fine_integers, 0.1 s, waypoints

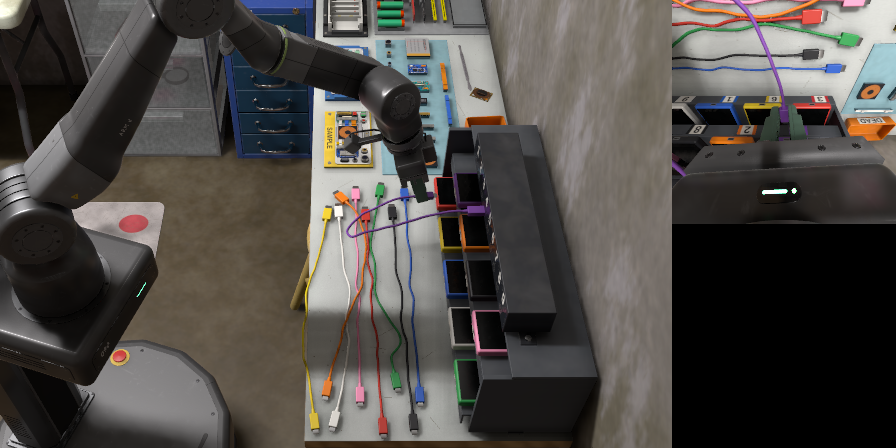R 594 353 116, 28 7 -96, -38 92 -5, 12. Camera 757 -610 1158, -21 62 -76, 95 32 0
59363,35324,11620,-5613,27948,155,1226

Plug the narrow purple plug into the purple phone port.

61356,36431,12532,-4786,27985,29,0
